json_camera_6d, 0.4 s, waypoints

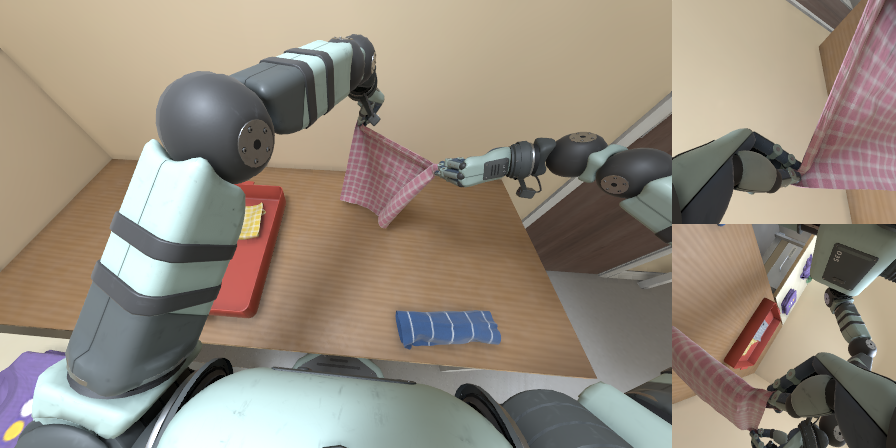R 224 -118 480, -51 -35 79, -82 47 -32, 0, tips 15 35 105, 21 42 105, 4 32 102, -8 36 46. L 67 -265 576, -25 30 92, -74 55 -38, 0, tips 13 -34 105, 22 -40 105, 6 -39 106, -8 -36 47. Base. Head 5 55. Camera 638, 0 -57 -82
{"right": {"position": [0.224, -0.118, 0.480], "rotation": [0.257, 0.810, 0.527, -0.822, 0.470, -0.322], "gripper": 0.000, "thumb": [0.015, 0.035, 0.105], "index": [0.021, 0.042, 0.105], "middle": [0.004, 0.032, 0.102], "ring": [-0.008, 0.036, 0.046]}, "left": {"position": [0.067, -0.265, 0.576], "rotation": [0.626, 0.775, -0.086, -0.739, 0.554, -0.384], "gripper": 0.000, "thumb": [0.013, -0.034, 0.105], "index": [0.022, -0.040, 0.105], "middle": [0.006, -0.039, 0.106], "ring": [-0.008, -0.036, 0.047]}, "base": [0.000, 0.000, 0.000], "head": [0.088, 0.961]}

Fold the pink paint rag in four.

{"right": {"position": [0.226, -0.115, 0.480], "rotation": [0.196, 0.741, 0.642, -0.792, 0.506, -0.342], "gripper": 0.000, "thumb": [0.015, 0.056, 0.095], "index": [0.016, 0.029, 0.100], "middle": [0.004, 0.028, 0.100], "ring": [-0.008, 0.036, 0.047]}, "left": {"position": [0.067, -0.265, 0.576], "rotation": [0.626, 0.775, -0.086, -0.739, 0.554, -0.384], "gripper": 0.000, "thumb": [0.015, -0.057, 0.095], "index": [0.017, -0.030, 0.100], "middle": [0.003, -0.029, 0.099], "ring": [-0.008, -0.036, 0.047]}, "base": [0.000, 0.000, 0.000], "head": [0.087, 0.961]}
